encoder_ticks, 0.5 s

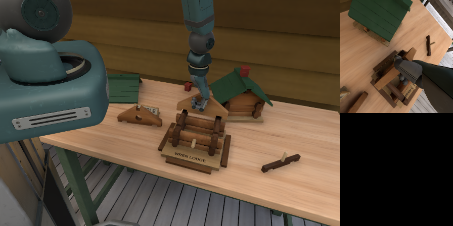R joints -18 45 119 16 52, 424 154 967, -50 34 -80, 66 -45 -60, 0, tips 57 91 71, 22 58 85, 5 58 90. Torso joints 834. Base. Camera 132 -428 1375, 30 76 -57, 93 -35 2
1846,2559,3399,2232,2637,0,57,91,71,22,58,85,5,58,90,834,0,0,2048

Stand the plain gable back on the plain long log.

1843,2593,3383,2214,2634,0,44,94,68,22,57,85,5,58,89,834,0,0,2048
